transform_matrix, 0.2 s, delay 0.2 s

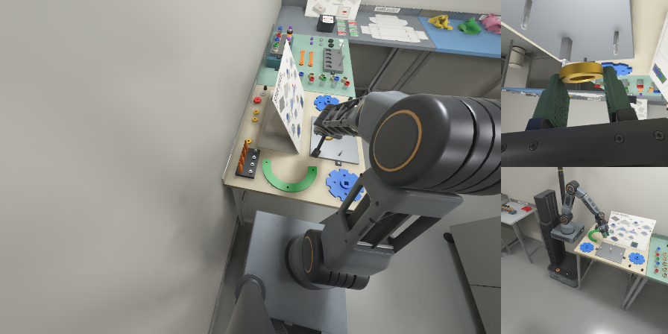R 513 -28 129, 54 -31 -79, 25 95 -20, 40. Base. Head 12 60. Camera 5 180 641, 49 10 -87, 21 -98 0
matrix: -0.808 0.247 0.535 0.513 0.085 0.948 -0.308 -0.028 -0.583 -0.203 -0.787 0.129; gripper: 0.040
base: 0.000 0.000 0.000
head: 0.210 1.049

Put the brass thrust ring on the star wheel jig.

matrix: -0.617 0.650 0.443 0.580 0.466 0.756 -0.460 -0.101 -0.634 -0.077 -0.769 0.117; gripper: 0.030
